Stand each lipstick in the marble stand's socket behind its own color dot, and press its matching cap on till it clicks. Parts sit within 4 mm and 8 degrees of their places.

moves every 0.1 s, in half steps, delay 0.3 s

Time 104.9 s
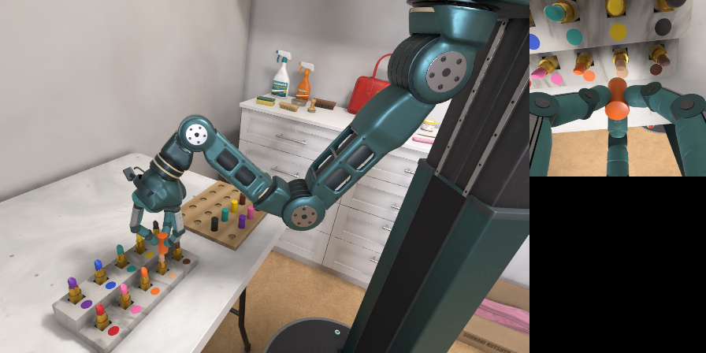C527 R455606368500600500588500548014t500484651i513507651m487507651e528582379

R497514495
hold
hold
hold
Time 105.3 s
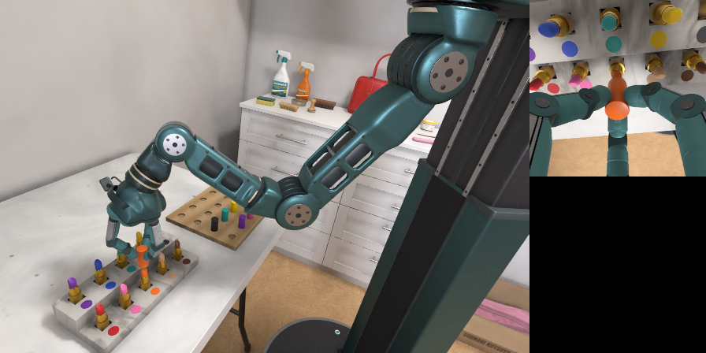C527 R449608361500600500588500548014t500484651i513507651m487507651e523579375

R501506502
R501512502
R503518500
R500524500
R500528500
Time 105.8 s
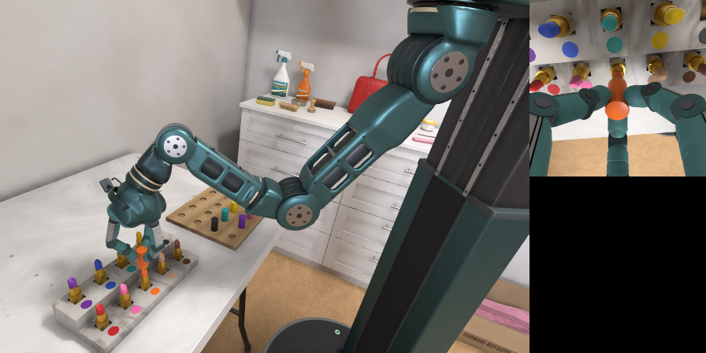C527 R449609361500600500588500548014t500484651i513507651m487507651e524580375

R500528500
R500526500
R500526500
R500530500
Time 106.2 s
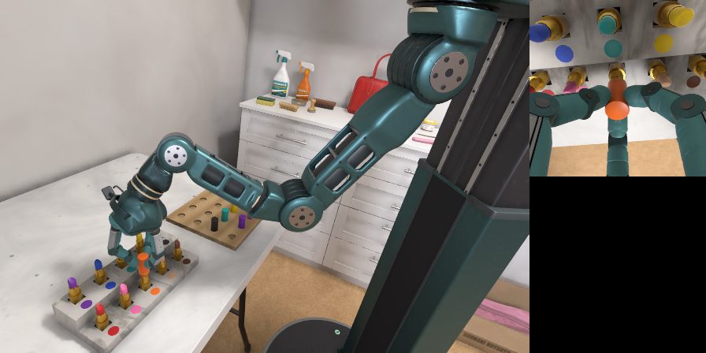C527 R449613361500600500588500548014t500484651i513507651m487507651e526581376

R500530500
R502530499
R503538500
R503538500
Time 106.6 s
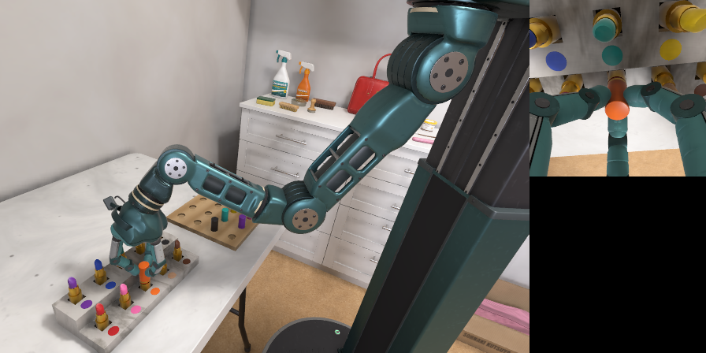C527 R449620361500600500588500548013t500484651i513507651m487507651e527582376

hold
hold
hold
R503518500t500512494i484491491m516491491
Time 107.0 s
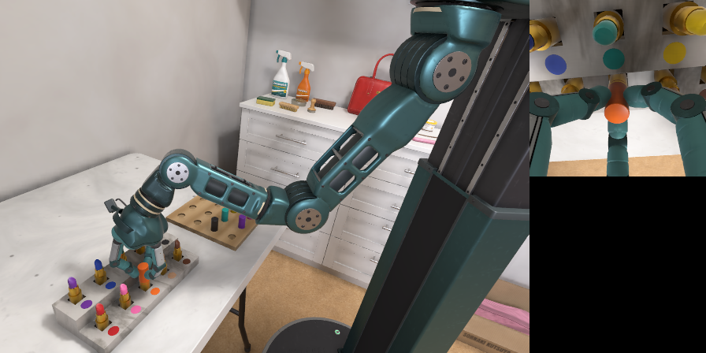C527 R449621361498600500588502548013t500484651i513507651m487507650e528582376

R503506500t500501500i499500500m501500500
R501504502t500499500i501500500m499500500
R501506502500500497500t500499500i501500500m499500500
R503504500t500498500i501500500m499500500
